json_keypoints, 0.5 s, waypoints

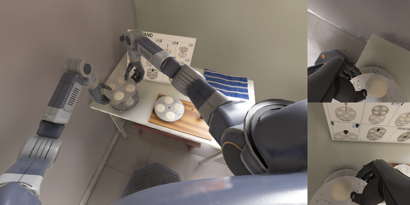R 629 -56 150, -23 64 -73, 28 -68 -68, 26, tips 15 26 125, 21 67 125, 4 68 126, -12 68 122, -28 70 110. L 570 74 150, 33 -60 -73, 32 -65 68, 26, tips 15 -26 125, 21 -67 126, 4 -67 125, -12 -68 122, -28 -70 109. Base. Camera 101 -22 710, 50 -17 -85, -32 -95 0
{"right": {"points": [657.3, -132.9, 237.5, 623.0, -40.1, 165.8, 635.8, -71.4, 134.1], "thumb": [15.0, 26.1, 124.6], "index": [21.3, 67.2, 125.2], "middle": [4.0, 67.8, 125.7], "ring": [-12.5, 68.1, 122.0], "little": [-27.9, 69.8, 109.7]}, "left": {"points": [530.2, 145.7, 237.7, 577.3, 58.7, 166.0, 562.2, 89.0, 134.3], "thumb": [15.1, -26.0, 124.6], "index": [20.8, -67.2, 125.7], "middle": [4.0, -67.5, 125.0], "ring": [-12.5, -68.2, 121.8], "little": [-27.7, -69.8, 109.2]}, "base": [0.0, 0.0, 0.000]}

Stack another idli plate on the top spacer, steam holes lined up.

{"right": {"points": [656.7, -133.4, 216.9, 622.5, -40.8, 144.9, 635.1, -71.7, 113.7], "thumb": [15.2, 26.9, 124.6], "index": [21.4, 66.3, 125.0], "middle": [4.0, 67.9, 125.6], "ring": [-12.2, 66.7, 121.8], "little": [-27.9, 70.0, 109.7]}, "left": {"points": [529.8, 145.3, 216.8, 576.7, 58.4, 144.9, 561.8, 88.3, 113.6], "thumb": [15.2, -26.1, 124.6], "index": [20.4, -66.2, 125.2], "middle": [4.0, -66.8, 124.7], "ring": [-12.4, -66.7, 121.2], "little": [-27.7, -69.4, 109.3]}}
